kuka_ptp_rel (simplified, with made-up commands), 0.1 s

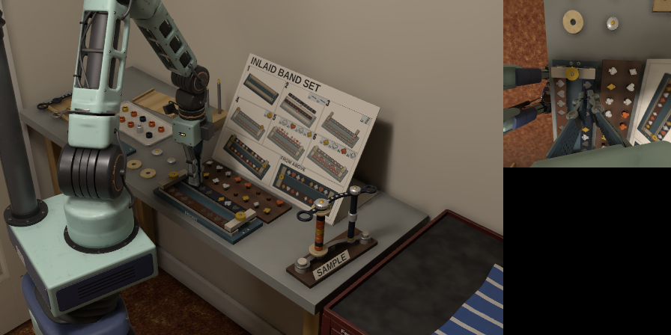R joints -49 27 -19 125 18 30 76, 357 208 48, 0 0 -100, 86 50 0, 4. Torso joints 396. Base. Camera -340 -1125 1093, 45 69 -56, 84 -54 0

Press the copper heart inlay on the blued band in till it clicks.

PTP_REL {A1 0.30, A2 0.64, A3 0.34, A4 -0.12, A5 0.32, A6 -0.47, A7 -0.26}
GRIP(6.3)
